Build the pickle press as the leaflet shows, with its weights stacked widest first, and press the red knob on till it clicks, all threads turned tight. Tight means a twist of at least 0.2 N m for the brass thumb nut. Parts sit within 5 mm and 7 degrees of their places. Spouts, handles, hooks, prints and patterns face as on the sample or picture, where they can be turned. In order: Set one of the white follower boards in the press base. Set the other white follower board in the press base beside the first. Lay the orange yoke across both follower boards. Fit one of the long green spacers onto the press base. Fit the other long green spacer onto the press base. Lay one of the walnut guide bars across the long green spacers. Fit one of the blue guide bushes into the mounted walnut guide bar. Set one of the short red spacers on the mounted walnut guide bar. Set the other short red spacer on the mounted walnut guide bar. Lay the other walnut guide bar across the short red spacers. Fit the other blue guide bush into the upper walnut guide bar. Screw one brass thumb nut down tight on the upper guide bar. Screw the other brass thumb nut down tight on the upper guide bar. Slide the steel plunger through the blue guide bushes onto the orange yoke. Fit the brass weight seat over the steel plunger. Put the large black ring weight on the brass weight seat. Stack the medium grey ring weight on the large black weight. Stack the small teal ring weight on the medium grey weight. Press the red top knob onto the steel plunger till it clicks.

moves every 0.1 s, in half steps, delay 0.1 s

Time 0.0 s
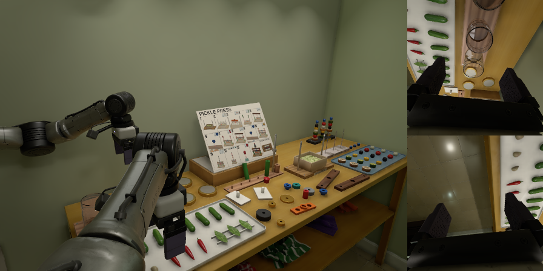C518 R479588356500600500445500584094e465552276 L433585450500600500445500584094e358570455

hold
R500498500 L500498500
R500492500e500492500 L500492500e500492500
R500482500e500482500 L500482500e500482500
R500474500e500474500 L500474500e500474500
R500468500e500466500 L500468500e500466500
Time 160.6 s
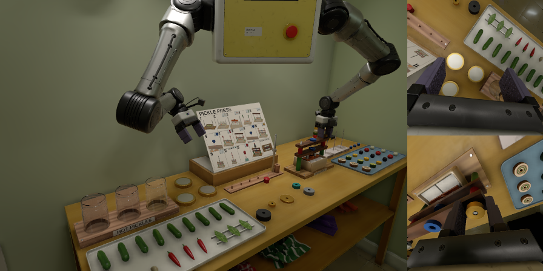C518 R662607578500600500597500525037e681506521 L491581491552579468450498414094e454539425

hold
hold
hold
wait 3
R500500500500536500500
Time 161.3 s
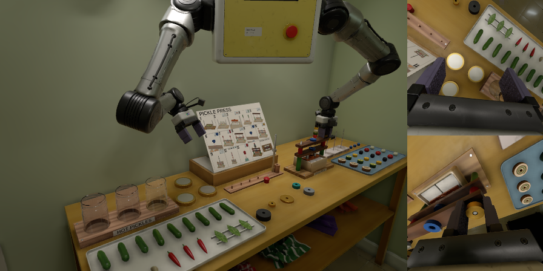C518 R662607578500600500597500525029e681506521 L491581491552579468450498414094e454539425

R500500500500574500500
R500500500500592500500
R500500500500600500500e499502498
R498500501500604500500
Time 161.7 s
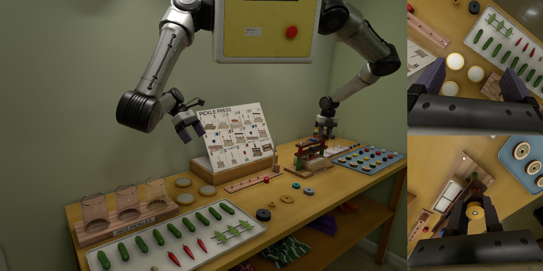C518 R662607578500600500596500471029e681507520 L491581491552579468450498414094e454539425

R498500501500606500500
R498500501500606500500
R498500501500606500500
R498500501500606500500
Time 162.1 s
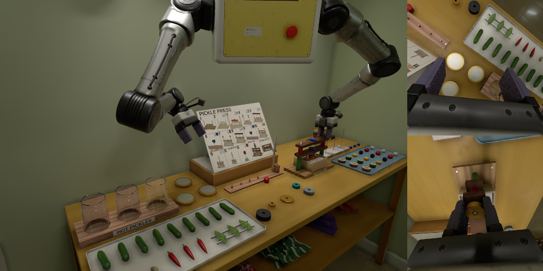C518 R662607578500600499545499411029e680508519 L491581491552579468450498414094e454539425

R498500501500606500500
R498500501500606500500e499502498
R498500501500604500500
R498500501500606500500
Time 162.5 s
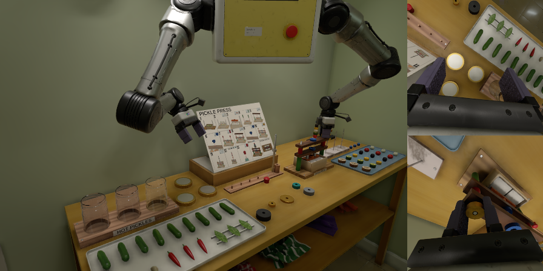C518 R662607578500600499467499406029e680509518 L491581491552579468450498414094e454539425

R498500501500606500500
R498500501500606500500
R498500501500606500500
R498500501500606500500
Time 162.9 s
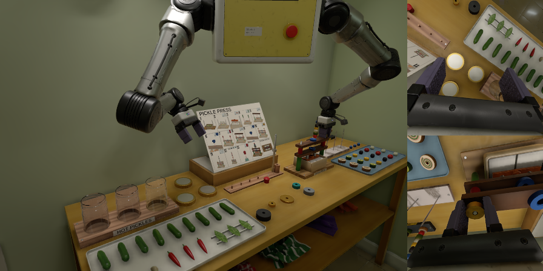C518 R662607578500600500409500458029e680511516 L491581491552579468450498414094e454539425

R498500501500604500500
R498500501500606500500e499504498
R499500502500606500500
R501500502500606500500
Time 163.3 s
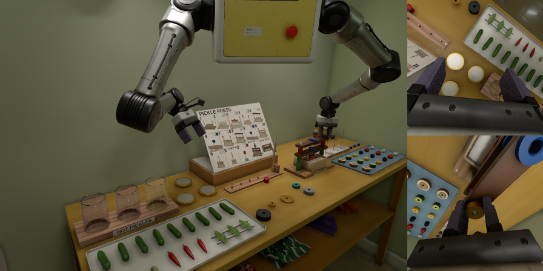C518 R662608578500600500407500537029e680513515 L492581491552579468450498414094e454539425

R501500502500606500500
R500500500500606500500
R500500500500604500500
R500500500500596500500
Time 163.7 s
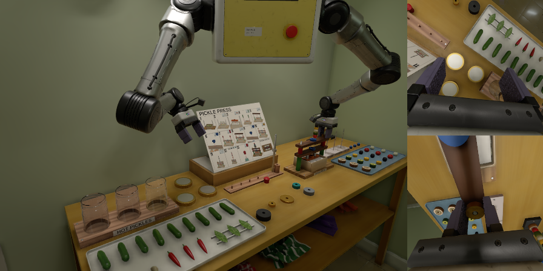C518 R662608578500600500453500588029e679515513 L491581491552579468450498414094e454539425

R500500500500582500510
R500500500500550500508e499502502
hold
hold
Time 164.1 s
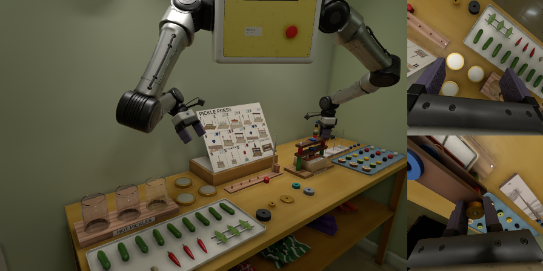C518 R662608578500600500510500600029e679516512 L491581491552579468450498414094e454539425

hold
hold
hold
hold
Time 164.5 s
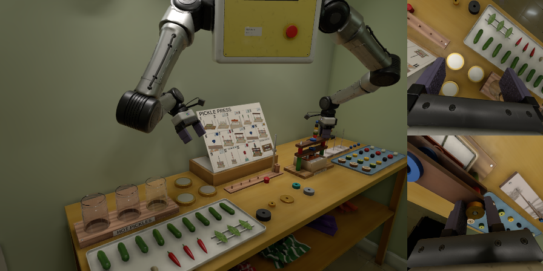C518 R662608578500600500510500600037e679516512 L491581491552579468450498414094e454539425

hold
hold
R500500500500464500500
R500500500500428500500
R500500500500408500500
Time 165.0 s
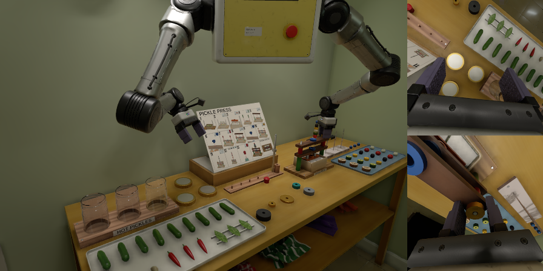C518 R661608578500600500483500599037e679515513 L491581491552579468450498414094e454539425

R500500500500398500500
R500500500500396500500
R501500502500394500500
R500500500500394500500
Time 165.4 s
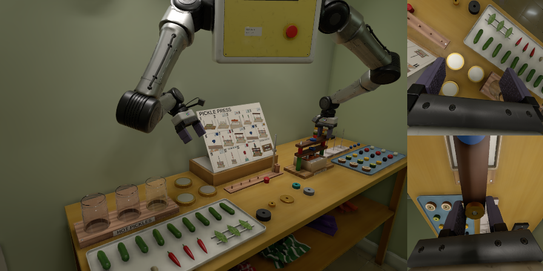C518 R662608578500600500418500557037e679514514 L491581491552579468450498414094e454539425

R500500500500394500500e503486512
R500500500500394500500
R500500500499394498500
R499500498500394500500
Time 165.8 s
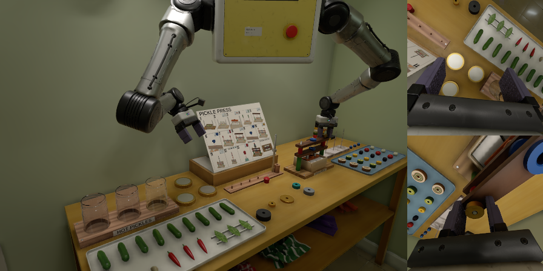C518 R662608578500600500402500481037e680512516 L491581491552579468450498414094e454539425

R500500500500394500500
R502500501500396500500
R500500500500394500500
R500500500500394500500
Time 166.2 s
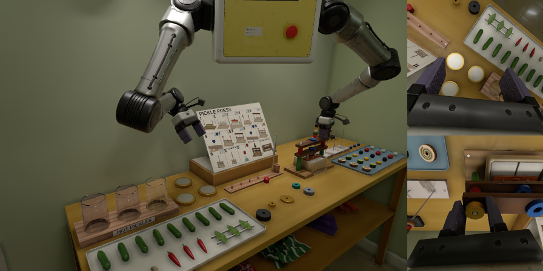C518 R662608578500600500446500416037e680510517 L491581491552579468450498414094e454539425

R500500500500394500500
R500500500500394500500e501488512
R500498500500394500500
R500498500500394500500
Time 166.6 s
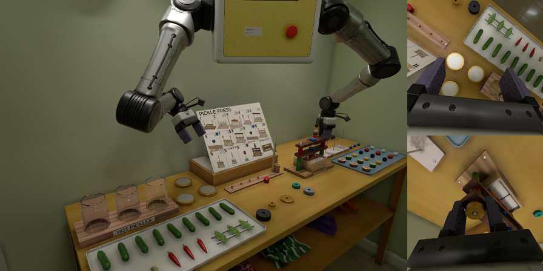C518 R662607578500600500524500403037e681508519 L491581491552579468450498414094e454539425

R499502498500396500500
R498500501500394500500
R501500502500394500500
R500500500500394500500
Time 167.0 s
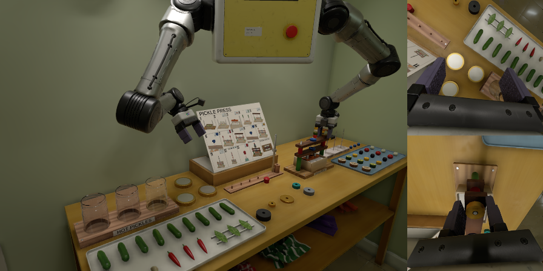C518 R662608578500600500586500450037e681507520 L491581491552579468450498414094e454539425

R500500500500396500500
R500500500500404500500
R500500500500418500500
R500500500500450500500
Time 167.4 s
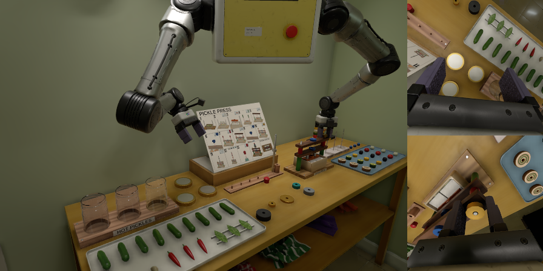C518 R662608578500600500599500512037e681506521 L491581491552579468450498414094e454539425

hold
hold
R500500500500500500463
hold
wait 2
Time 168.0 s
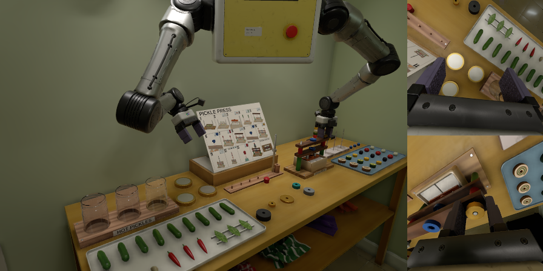C518 R662608578500600500596500527037e681506521 L491581491552579468450498414094e454539425

hold
hold
hold
hold
R500500500500536500500e501496502
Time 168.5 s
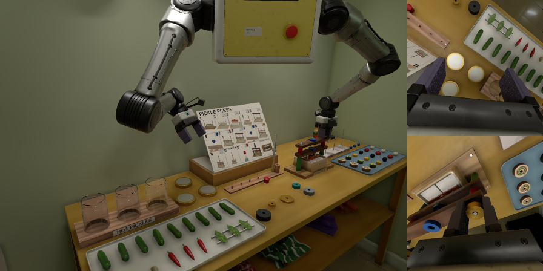C518 R662608578500600500596500527027e681506521 L491581491552579468450498414094e454539425

R500500500500572500500
R500500500500590500500
R500500500500598500500
R500500500500602500500
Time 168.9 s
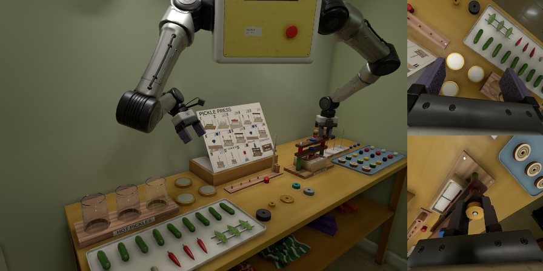C518 R662608578500600500596500473027e681507521 L491581491552579468450498414094e454539425

R498500501500604500500
R498500501500604500500
R498500501500604500500
R498500501500604500500e499502498
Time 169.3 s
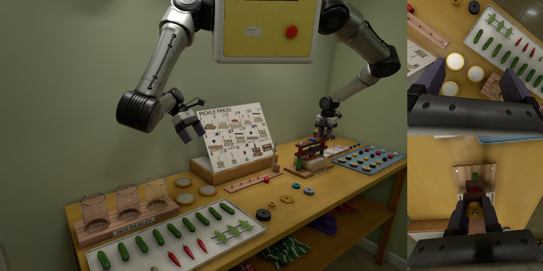C518 R662608578500600500549500413027e680509519 L491581491552579468450498414094e454539425

R498500501500602500500
R498500501500602500500
R498500501500604500500
R498500501500604500500
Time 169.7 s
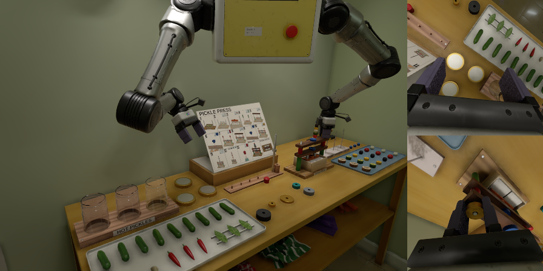C518 R662608578500600500473500404027e680510518 L491581491552579468450498414094e454539425

R498500501500604500500
R498500501500604500500
R498500501500604500500e499504498
R498500501500604500500
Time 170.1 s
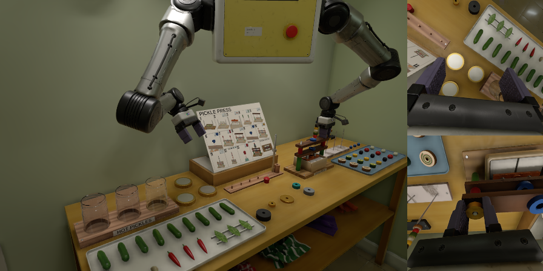C518 R662608578500600500413500452027e680511516 L491581491552579468450498414094e454539425

R499500502500602500500
R499500502500602500500
R499500502500604500500
R499500502500604500500
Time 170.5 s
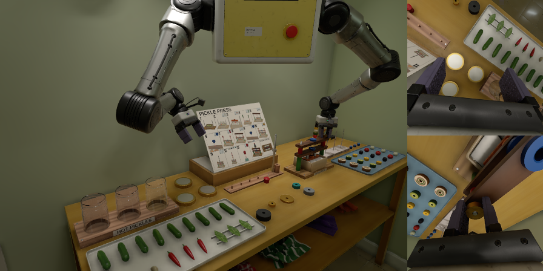C518 R662608578500600500404500527027e680513515 L491581491552579468450498414094e454539425

R501500502500604500500
R501500502500604500500e497508497
R501500502500602500500
R501500502500594500500
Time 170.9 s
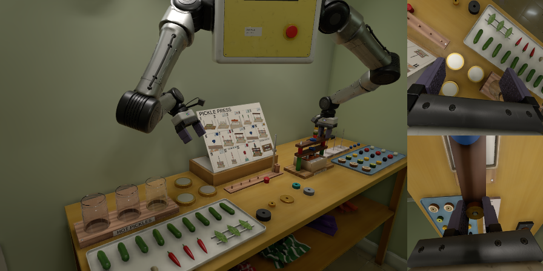C518 R662608578500600500451500587027e679515513 L491581491552579468450498414094e454539425

R501500502500582500500
R500500500500552500500
R500500500500522500500
hold
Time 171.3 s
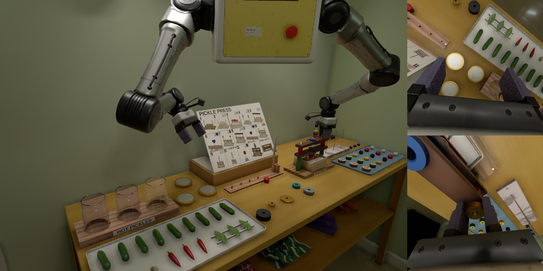C518 R662608578500600500495500600027e679516512 L491581491552579468450498414094e454539425

hold
R500500500500508500513
hold
R500500500500506500500
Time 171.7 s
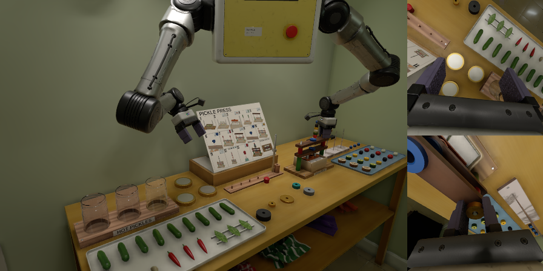C518 R662608578500600500495500600027e679516512 L491581491552579468450498414094e454539425

hold
hold
hold
R500492500
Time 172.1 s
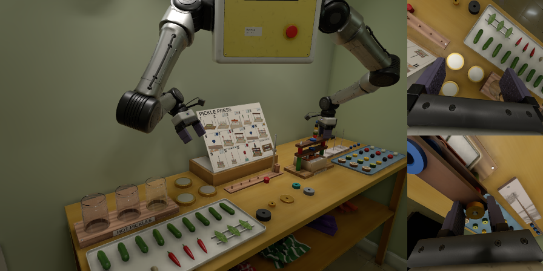C518 R662608578500600500498500600040e679516512 L491581491552579468450498414094e454539425

R498474501
R494458495500496500508
R487448483500490500500
R468448464500482500500
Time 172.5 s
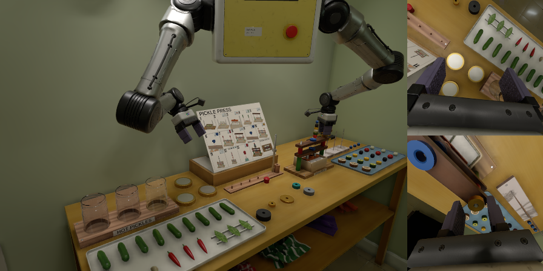C518 R660600577500600500494500600040e682511510 L491581491552579468450498414094e454539425

R450454444500474500500
R437466429500468500500
R431480422500468500500e517472480
R426498420498470501500
